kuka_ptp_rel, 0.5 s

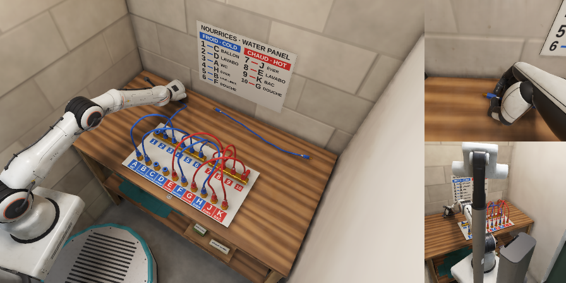R joints 20 72 53 -102 -18 143, 940 -192 6, 36 41 -84, 82 -56 8, 1, tips 24 49 155, 26 80 157, 9 62 104, -14 57 93, -30 56 84. Torso joints 587. Base. Camera -137 -713 1124, 58 14 -80, 24 -97 0

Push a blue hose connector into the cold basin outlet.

PTP_REL {A1 0.03, A2 -1.07, A3 0.98, A4 -0.22, A5 -0.05, A6 0.24}
GRIP(0.0)
SET_thumb({thumb_x 1.7, thumb_y 13.3, thumb_z -7.4})
SET_index({index_x 2.8, index_y -10.9, index_z -7.2})
SET_middle({middle_x 0.1, middle_y 0.2, middle_z -5.9})
SET_ring({ring_x 0.2, ring_y 0.8, ring_z -5.1})
SET_little({little_x 0.4, little_y 1.4, little_z -4.7})
